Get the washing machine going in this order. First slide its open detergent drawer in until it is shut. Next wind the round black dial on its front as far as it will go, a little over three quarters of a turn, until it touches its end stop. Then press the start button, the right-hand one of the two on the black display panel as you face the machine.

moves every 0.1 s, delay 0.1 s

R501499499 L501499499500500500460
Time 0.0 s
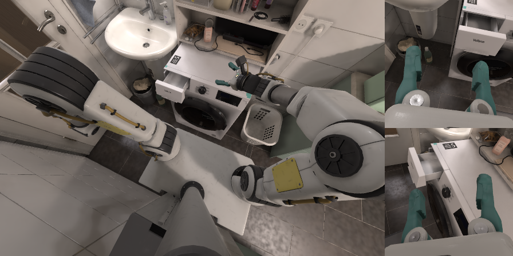C569 R534606353444539573560459568072e557538253 L415630338524539589593516468072e446544285

L503501504499499498460
L505504512498498495460
L508510525495494487500
R501500500 L511516537492488479460
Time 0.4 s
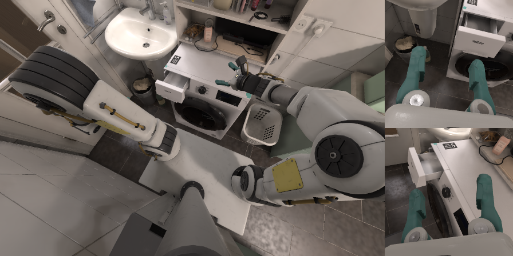C569 R534606353444539573560459568072e557538253 L416632343524539589595508471035e445545287

L512523544487478469465
L514529546483469461500
L517533540481463456500
L521536530480460455500
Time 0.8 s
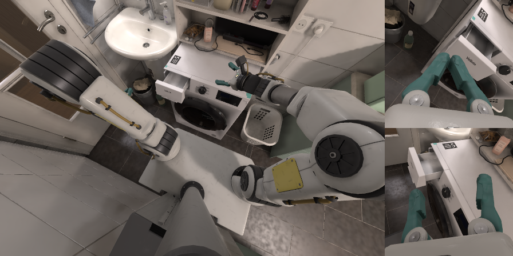C569 R534606353444539573560459568072e557538253 L421643360513548587591459508000e443547295

L526537520479458456500e502505517
L533538512478457456500e502505517
L541539506477457457500e504505519
L550540502476457459500e506507525
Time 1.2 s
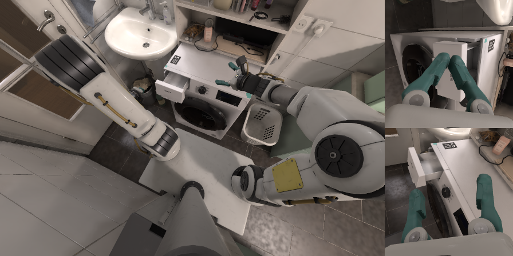C569 R535606353444539573560459568072e557538253 L433658366502567574534430563000e443550303

L555538502476460463500e509510529
L557536504477464468500
L551531508482472475500
L540525511487481484500
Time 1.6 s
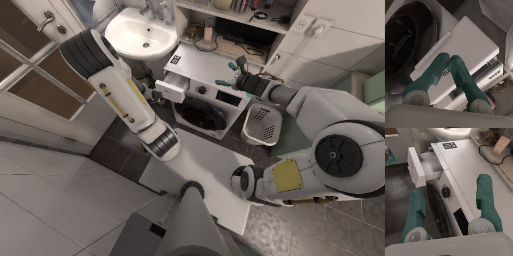C569 R534606353444539573561459568072e557538252 L454673368505585553470451582000e447555315

L526516511493490491500
L513509508
L505503504
hold
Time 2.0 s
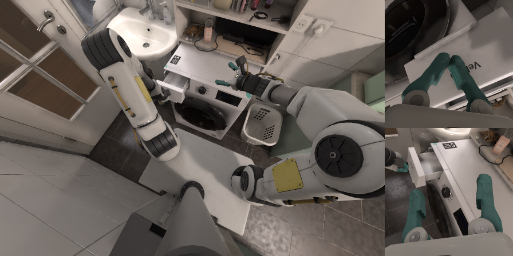C569 R534606352444539573560459568072e557538252 L461678372507588548459459581000e449559321

hold
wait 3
L500497498
hold
hold
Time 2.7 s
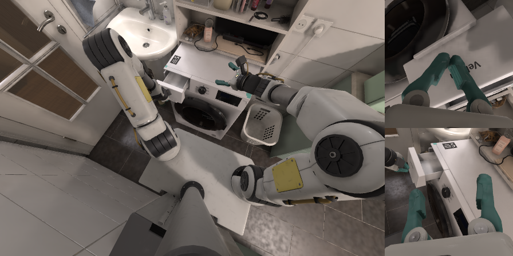C569 R534606353444539573560459568072e557538253 L461677372507587548459459581000e449558321

hold
L501499500
L503499504
L505499509
L508499515501501500500
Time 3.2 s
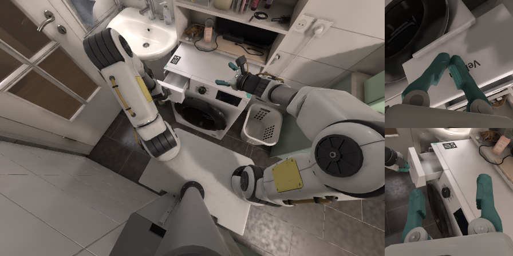C569 R534606353444539573560459568072e557538253 L462677374507588548459459582000e450559322

L510499521501501499500
L512499526
L514498530501500499500
L514498529502500499500
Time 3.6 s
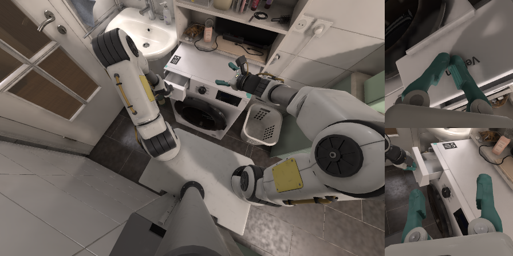C569 R534606353444539573560459568072e557538253 L466677384509587548459459582000e454561326

L512498523502501499500
L508499514
L506499510501501499500
L505499507501500499500
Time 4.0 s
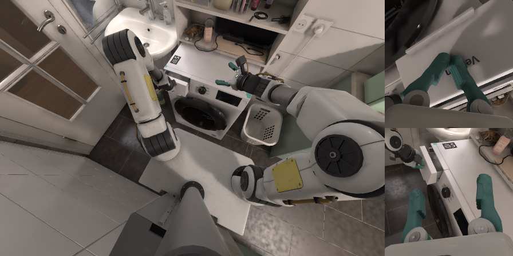C569 R534606353444539573560459568072e557538253 L469677391510586550460458581000e456563329

L504499506501500499500
L503499505
L503499505
L503499505
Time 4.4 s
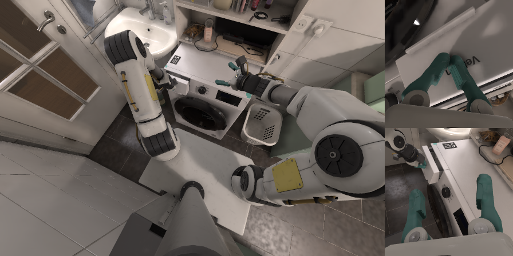C569 R534606353444539573560459568072e557538253 L470677393511586550459458581000e456564330

L503498505
L503498505
L503499504
L503499504
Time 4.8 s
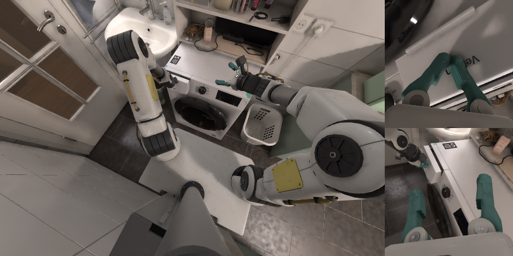C569 R534606353444539573560459568072e557538252 L471677395511586550459458581000e457565331

L503499505
L503499505
L503499505
L503499504
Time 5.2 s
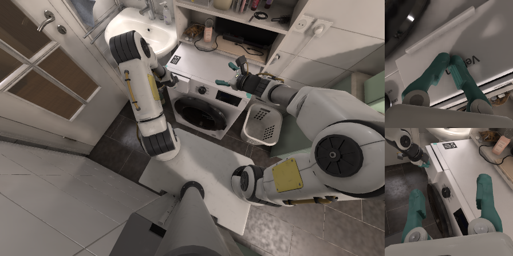C569 R534606353444539573560459568072e557538253 L472677397511586550459458581000e458566331

L503499504
L502499503
hold
hold
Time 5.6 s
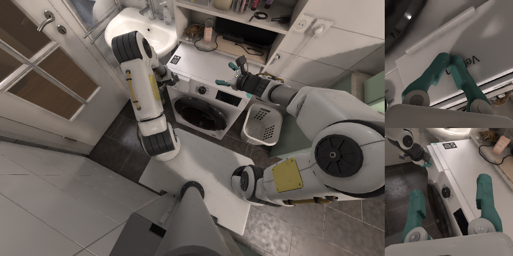C569 R534606352444539573560459568072e557538252 L473677399511586550459458581000e459566332

hold
L501499501
L502499503
L503499505
L504499506
L503499505
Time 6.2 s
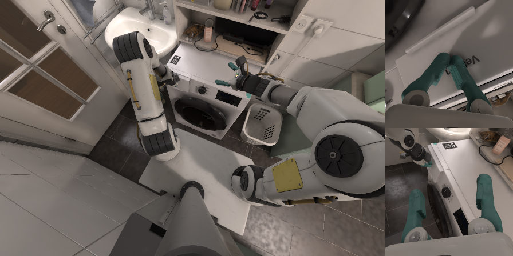C569 R534606353444539573560459568072e557538253 L473677400511586550459458581000e460567333

L503499505
L503499504
L503499505
L503499503
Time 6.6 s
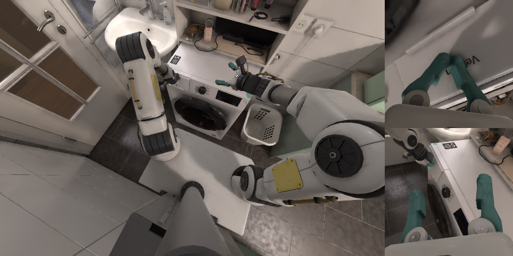C569 R534606352444539573560459568072e557538252 L474677402511586550459458581000e461567334

L502499502
hold
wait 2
L502499503
L504499506
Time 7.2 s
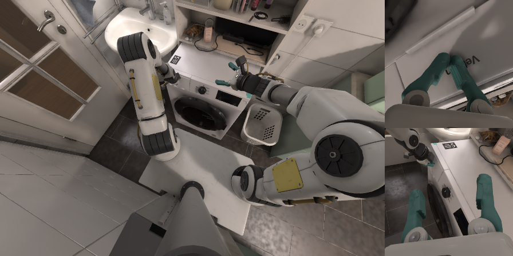C569 R534606353444539573560459568072e557538253 L475677403511586550459458581000e462568334

L504499507
L504499508
L504499507
L505499508
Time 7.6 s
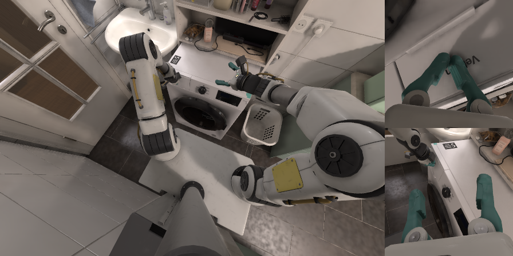C569 R534606353444539573560459568072e557538253 L475677405511586549459458581000e463568335

L505499510
hold
L505499511
L506499511
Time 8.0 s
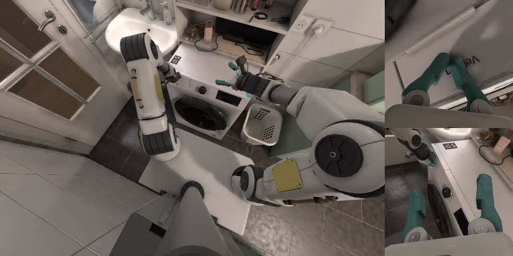C569 R535606353444539573560459568072e557538254 L476677405511587549459459582000e463569336

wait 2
L502498494502498498500
L503496485503493494500
L507497473503479482500
L511496469504466471500
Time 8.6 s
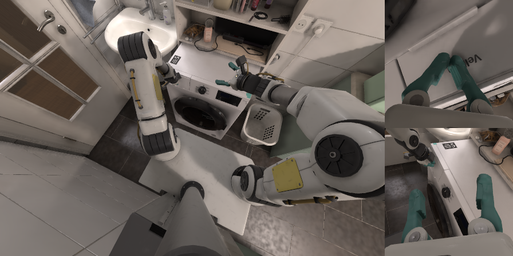C569 R534606352444539573561459568072e556538252 L476677400512585552452459578000e459566331

R499498496 L515495467504457462500
L518496471503456458500
R500500499 L522497477501457454500
L523498482500459452540
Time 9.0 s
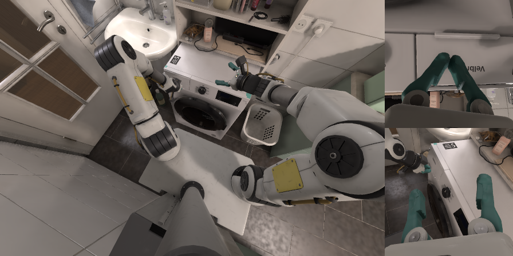C569 R534606352444539573560459568072e557538253 L482676390519574564407494535000e440572327

R501499500 L524498484499461449540e440565481
L524497485498463448540e444578474
L525496486497465446540
L526497486496467445540
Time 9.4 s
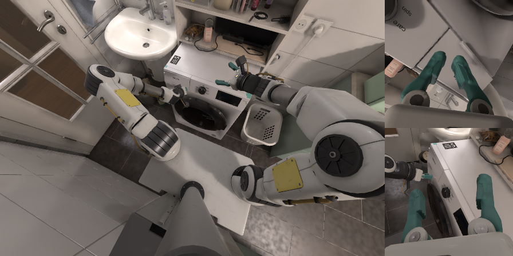C569 R534606353444539573560459568072e557538252 L491675384528560575418556486034e419599318

L527498487495470444531
R501500498 L528498487494473442500e497597448
L529498488493477442500e511592444
L531498488493480443500e525584443
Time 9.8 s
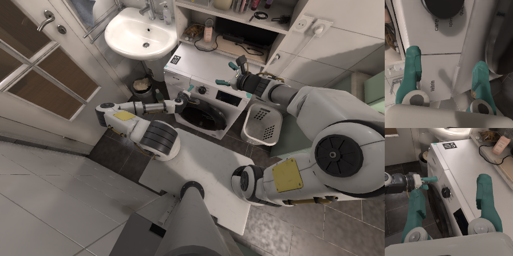C569 R534606352444539573560459568072e557538253 L501675379535542584488591459072e416635300

L532498490493484450500e533568452
L530498492494489459500e535551463
L523499494496494474500
L516499496498497486500
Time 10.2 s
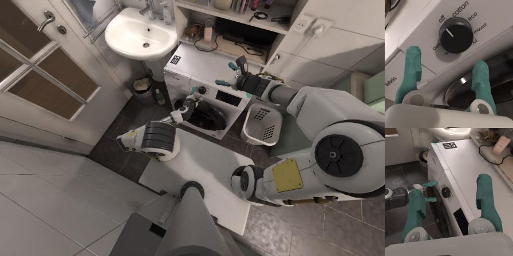C569 R534606353444539573560459568072e557538253 L512675376539526588551574455072e428656286

L509500497
L503500499
hold
R500499499
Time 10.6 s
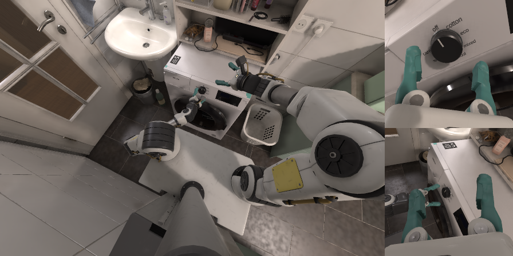C569 R534606352444539573560459568072e557538253 L515675376539524589557569456072e430658285

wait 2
L502501505e500498508
L503503511e501498516
L506504517e504500519
L507504518e506501520
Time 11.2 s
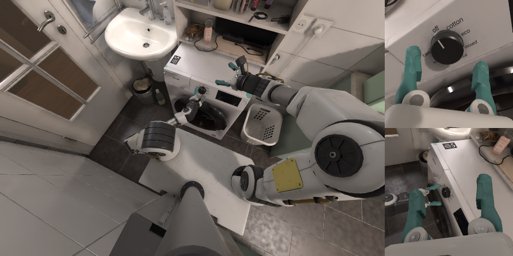C569 R534606353444539573560459568072e557538253 L516676379539524589557569456072e431657290

L507503515e505499518
L505502511e503498515
L503501506
hold
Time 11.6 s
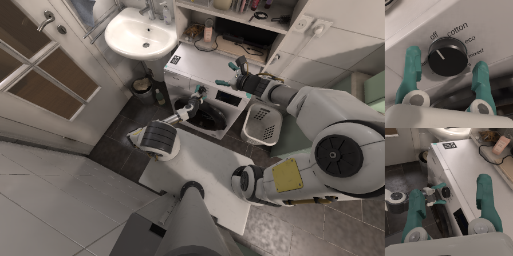C569 R534606352444539573560459568072e556538253 L518677384539524589557569456072e433657296

hold
L500499499500500500460
L500499499500500500460
L500499499500500500460
hold
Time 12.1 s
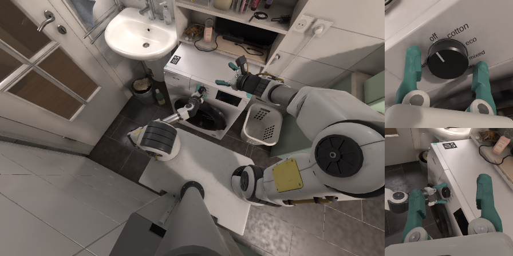C569 R534606353444539573560459568072e557538253 L518678385539525589557569456066e433657296

L500499499500500500460
L501500498500500500490
L501500498501501501490
L501500498504503508490
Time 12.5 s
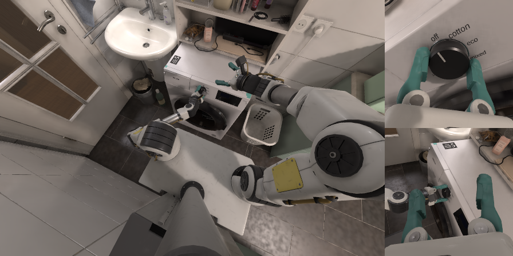C569 R534606352444539573560459568072e557538253 L518677385539524589557570456051e433657296

L501500498508505518500
L501500498513508530500
L501500498517511539500
L501500498520513546500
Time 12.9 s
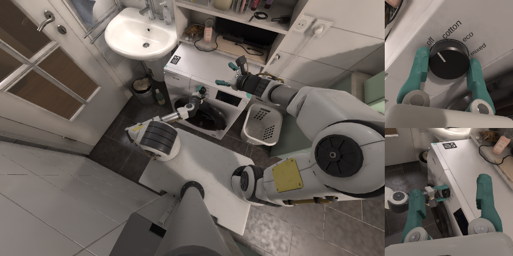C569 R534606352444539573560459568072e557538252 L518677385539524589525590464051e429651303

L501500498522514549500e492466536
L501500498522514551500
L501500498522514551500
L501500498522514551500e505462535
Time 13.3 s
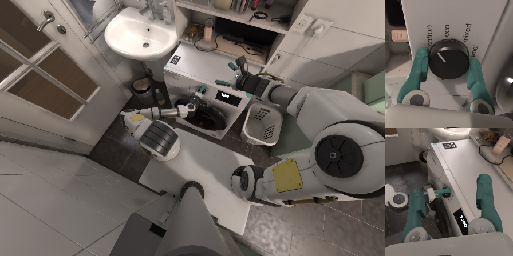C569 R534606352444539573560459568072e556538252 L518677385539524589459591494051e428637317

L501500498522515551500
L501500498522514551500
L501500498523514551500e517464530
L501501498523514551500
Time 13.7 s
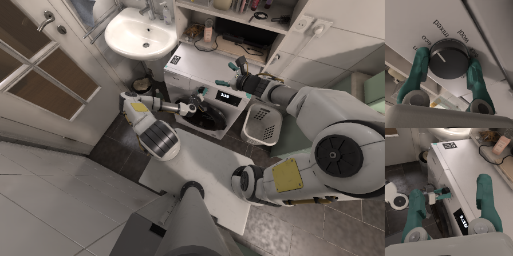C569 R534606352444539573560459568072e556538252 L518677385539524589414542527051e432623329

L501501498522514550500
L501501498522514550500e526465523
L501501498522514551500
L500501498523514551500e531471518
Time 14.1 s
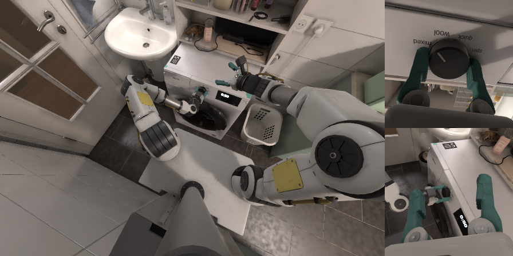C569 R534606352444539573560459568072e556538252 L518677385540524589416471545050e442610338

L500501498522514551500
L500501498523514551500e534474512
L500501498522514551500
L500501498523513551500
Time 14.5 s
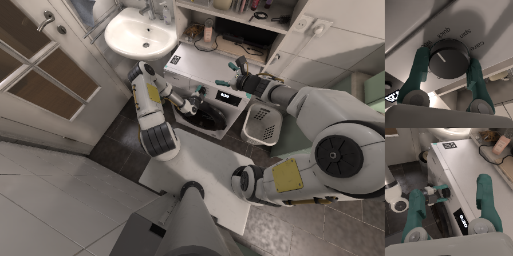C569 R534606352444539573561459568072e556538252 L518676385540524588464415539050e455598343

L500501498523513551500e538480506
L500501498523513551500
L500500499522513550500
L500500499521513548500e534487499
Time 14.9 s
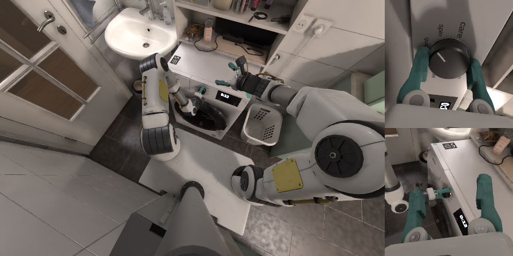C569 R534606352444539573560459568072e556538252 L518677385540524589532406511050e470592345

L500500499519512543500
L500500499516510537500
L500500499513508529500
L500500499510506523500e524495495
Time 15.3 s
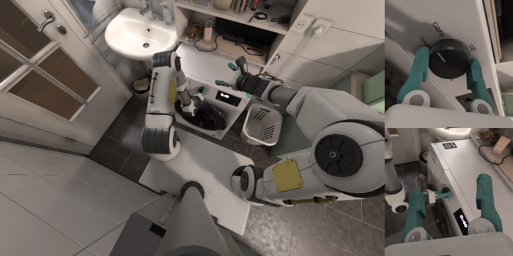C569 R534607352444539573560459568072e556538253 L518678385540524588573434485050e480588344

L500500499508504518500e526496494
L500499499506503513500
L500499499505503510500e517498496
L500499499503502506500
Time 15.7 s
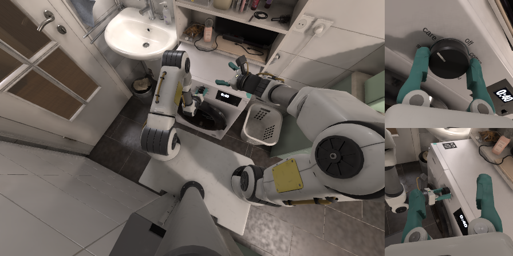C569 R534606352444539573561459568072e556538252 L518677385540524588584451476050e488586342

hold
hold
R504508498499501499460 L500499499500500501523
R509519498498502497460
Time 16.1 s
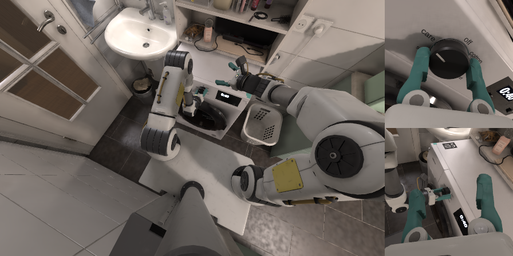C569 R535607352444539573561459568072e556538253 L518677385540524588585453475049e489586342

R516535497495504494460
R521547497492507491500
R525557496489510486500
R528563496487512483460 L499499497
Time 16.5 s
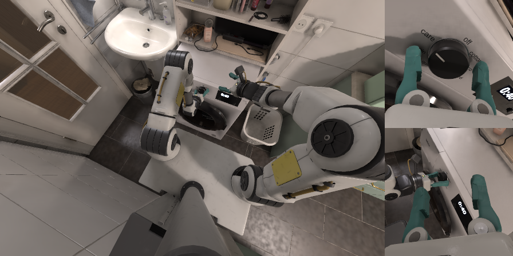C569 R542624352455552573561459567033e558540260 L518677385540525588585454475072e489586342

R530566496485513481467 L495496487e510496496
R531566497484514480500 L490493477498500501500e513491493
R531567497483515480500 L488491470493500503500
R531566498484514480500 L487491471489500505500
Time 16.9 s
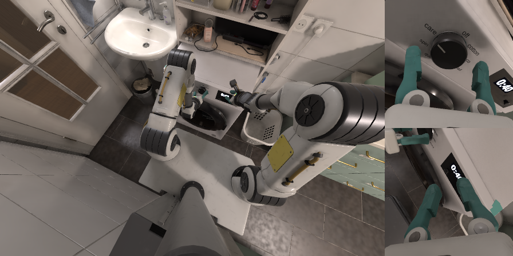C569 R554650351483574565563457565000e557546275 L515676377539529587586454476072e492582339

R530565500485513481500 L488491474487500506500
R530561504488511483500 L490492478488500506500
R525551507491509488500 L493493484491500504500
R520539509494506492500 L495495489494500503500
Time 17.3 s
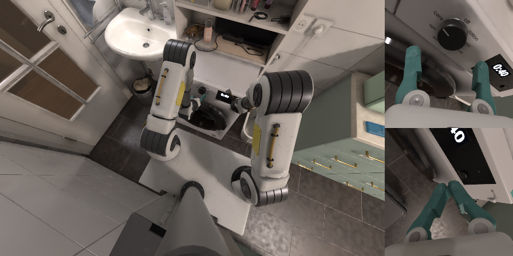C569 R565675353509585552562454564000e546561293 L511673369537544582589457483072e492571334

R513525508497504495500 L497496494
R508514506
R503505504
R501500502501500500500
